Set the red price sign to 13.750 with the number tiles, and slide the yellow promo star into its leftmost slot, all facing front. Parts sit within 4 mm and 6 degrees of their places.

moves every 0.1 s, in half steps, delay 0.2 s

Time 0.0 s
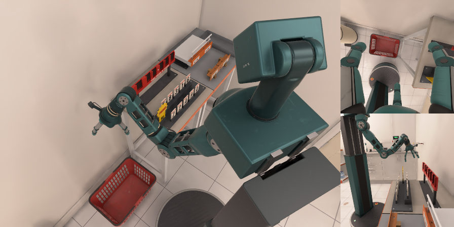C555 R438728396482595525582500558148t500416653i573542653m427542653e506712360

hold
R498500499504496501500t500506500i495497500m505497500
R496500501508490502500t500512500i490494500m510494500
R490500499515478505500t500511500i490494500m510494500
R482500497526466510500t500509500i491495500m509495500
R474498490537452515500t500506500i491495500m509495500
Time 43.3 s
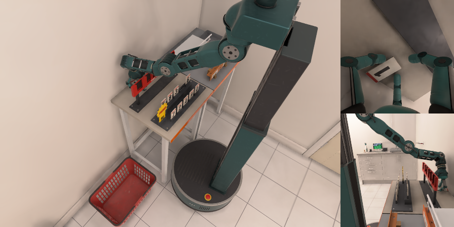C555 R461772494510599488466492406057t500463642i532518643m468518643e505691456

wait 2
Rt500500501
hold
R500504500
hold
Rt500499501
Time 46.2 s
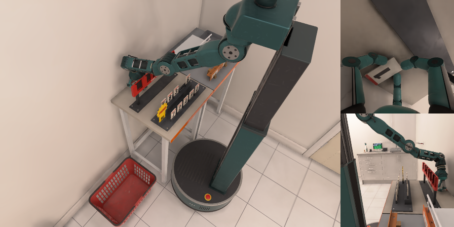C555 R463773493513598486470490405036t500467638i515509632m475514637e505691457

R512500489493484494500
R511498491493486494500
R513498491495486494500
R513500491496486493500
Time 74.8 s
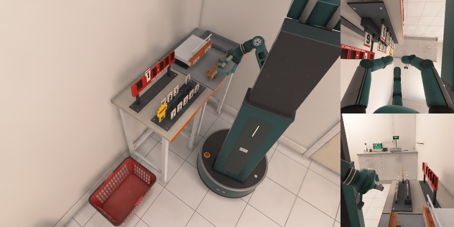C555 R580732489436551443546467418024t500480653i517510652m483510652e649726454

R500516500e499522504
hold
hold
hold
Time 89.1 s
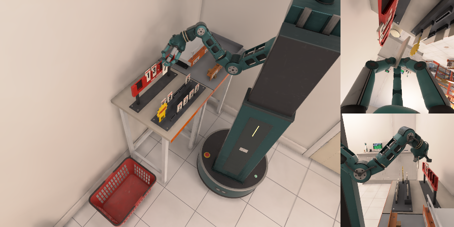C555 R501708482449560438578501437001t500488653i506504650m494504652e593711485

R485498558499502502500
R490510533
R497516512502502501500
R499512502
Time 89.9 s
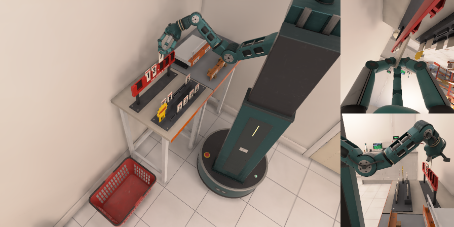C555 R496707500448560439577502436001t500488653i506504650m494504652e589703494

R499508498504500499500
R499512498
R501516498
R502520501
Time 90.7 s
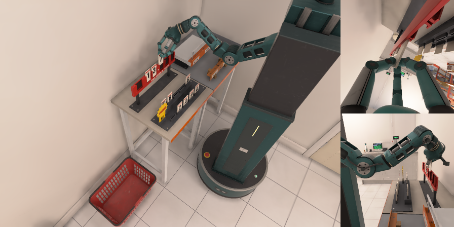C555 R496713500449562441577503436001t500488653i506504650m494504652e590705493

R500536500
R502526501
R502516501
R500508500
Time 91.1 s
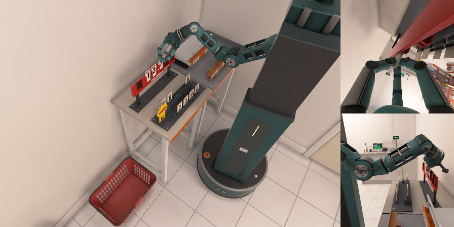C555 R496721500449562440577503437001t500488653i506504650m494504652e593708492

hold
hold
hold
Rt500510495i491495494m510494493
R500498500t500500499i499500500m501500500
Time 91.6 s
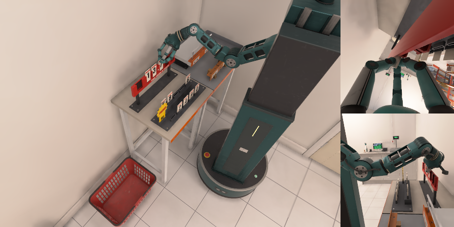C555 R496723500449562440577503436001t500488653i506504650m494504652e593708492

Rt500499500i501500500m499500500
R500496500t500499500i501501500m499501500
R500484500t500499500i502501500m498501500
R501470498t500498500i502501500m498501500
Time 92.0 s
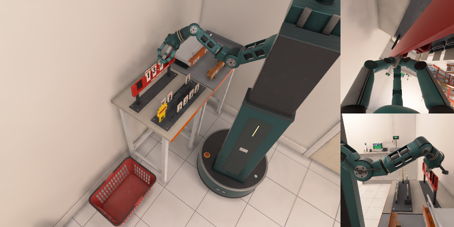C555 R496722500449562441577503436005t500485653i508504651m493504652e593708492

R502462486t500493499i509505501m490506500
R503462470i509505501m491505500
R504472443t500497499i507504501
R508486417498498499500
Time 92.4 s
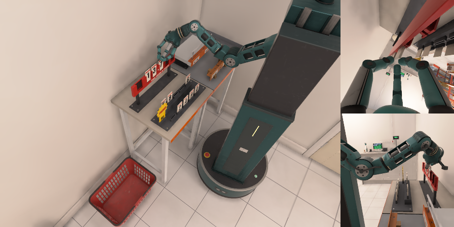C555 R496716498448562441577503436015t500481653i512507651m488507652e592707492

R509500400
R509510398498498499500
R509520400498496499500
R508528402496496499500
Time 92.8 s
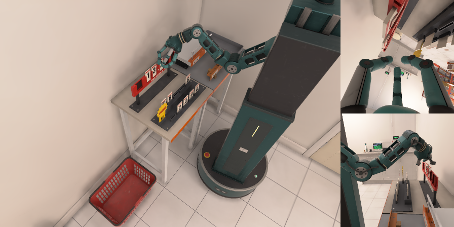C555 R497714480449561440578503437024t500479652i517510652m483510652e593711484

R507534404
R508542409498498499500
R508556417498496499500
R506568431
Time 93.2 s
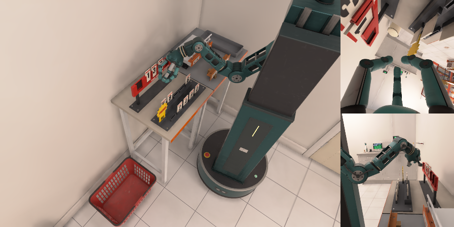C555 R499720459451561438579501438024t500479652i517510652m483510652e597717473

R505574456
R504574480
R502564494
R500552500
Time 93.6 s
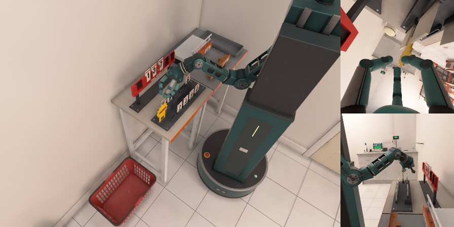C555 R500735446452560437580500440024t500479652i517510652m483510652e603722466

R499536502
R499522502
R500510500
hold
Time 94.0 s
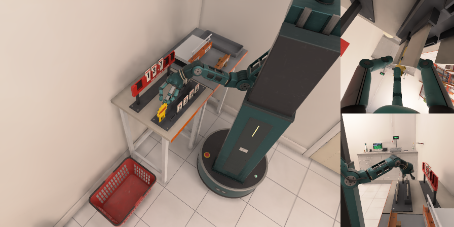C555 R500745446452560436580500440024t500479652i517510652m483510652e606724465

hold
R500502500t500503500i499499500m502499500
R500504500t500505500i497498500m504498500
hold
Rt500505500i497498500m504498500
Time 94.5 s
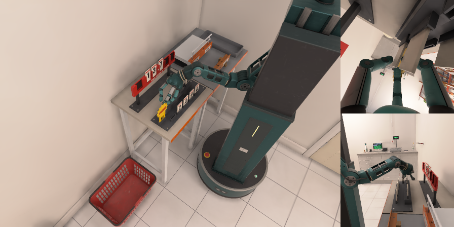C555 R500746446452560437580500440022t500481652i517510652m483510652e606724465

Rt500505500i496498500m504498500
Rt500505500m504498500
Rt500505500i496498500m504498500
Rt500499500i496498500m505497500
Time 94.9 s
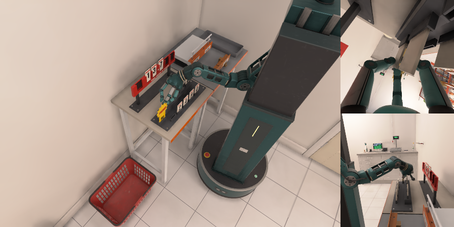C555 R500746446452560436580500440012t500487653i513507652m487507652e606724465

Ri501500500
R500498500t500499499m506497499
R500484500
R500466500t500509496i491495496m508495495
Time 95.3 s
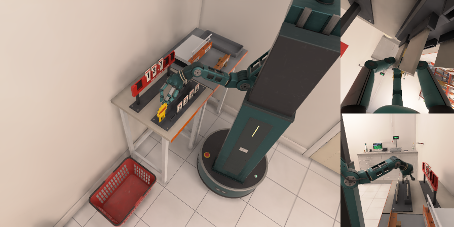C555 R500746446452560437580500440009t500486653i511506653m491505653e606724465

R500442500t500515493i483490491m515491490
R502422501t500520490i478487486m520488485
R501406511i483490488m519489486
R501400523i484491489m518489486
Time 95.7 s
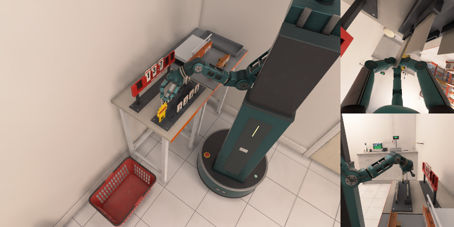C555 R500737446451560437580500440002t500487652i507504651m494504652e605723465

R502402542t500518490m518489486
R503410561500500500500m518488486
R503420576500502500500i484490489m517488487
R504428585i485490489m517488487
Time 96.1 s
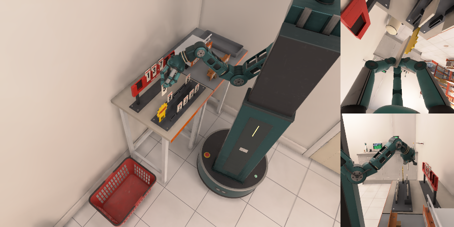C555 R501716453451560437579501439001t500488652i506504650m494503652e598719468

R504436591i485490489m517488487
R505446595501502502500i485490489m517488487
R506456600i485490489m517488487
R507464604500502500500i485489489m517487487
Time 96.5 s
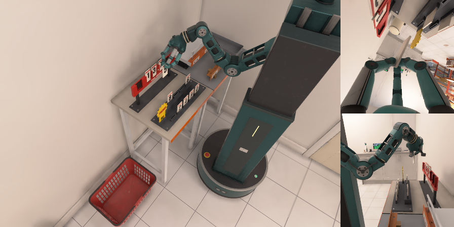C555 R501701471450560437579501438001t500488652i506504650m494503652e591711479

R506476606500502500500i485489489m516487487
R506488606i485489489m516487487
R505510597502502501500i485489489m516487487
R504530585i485489489m516487487
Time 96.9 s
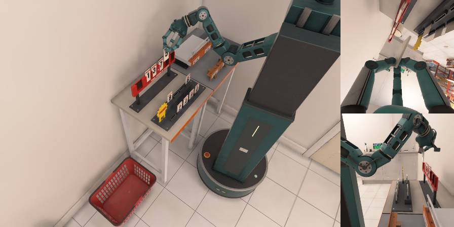C555 R503695494449560438578502437001t500488652i506504650m494503652e589704492

R504546557i485489489m516487487
R501548532499502502500i485489489m516486487
R501540511i486489489m515486487
R501526502i486488489m515486487
